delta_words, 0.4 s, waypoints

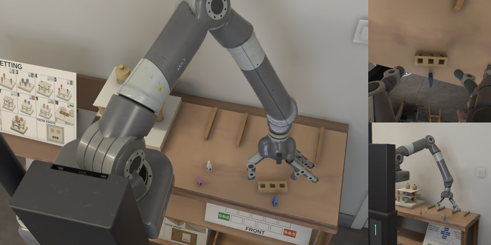R 203 1205 752, -1 99 -14, 100 1 -4, 112, tips 0 -69 176, 30 122 159, 0 67 178, -30 125 157. Camera 1302, -6 77 63, 100 7 0

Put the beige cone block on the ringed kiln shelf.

R right 2 down 57 near 2 tipaway 0 open 1t500500500i500503497m500500500r500499500
